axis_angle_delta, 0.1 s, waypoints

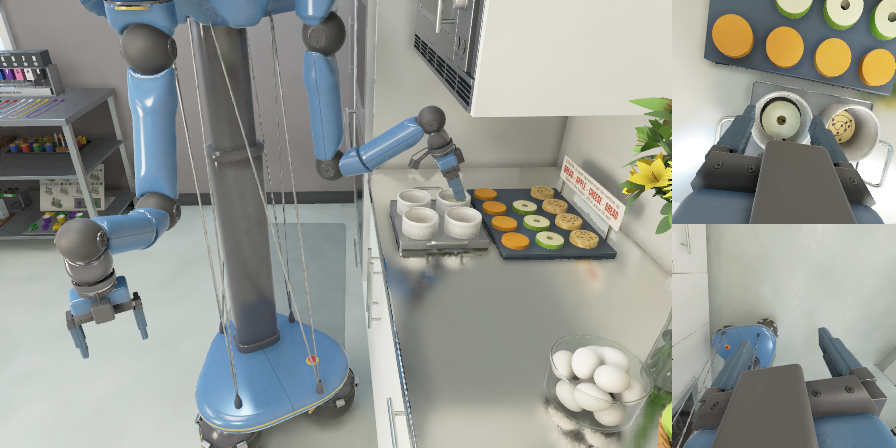R 474 -426 45, 0 0 -100, 0 -100 0, 94. L 342 510 90, 18 37 -91, 89 -45 0, 78. Base. Camera 1266 -356 680, -77 40 -50, 46 89 -1

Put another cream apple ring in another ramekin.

right position: 0.0 0.0 -0.1; rotation: 0.19 -0.98 -0.05 0.1
left position: 0.6 1.3 0.9; rotation: -0.11 -0.46 -0.88 0.5
base: 0.0 0.0 0.0
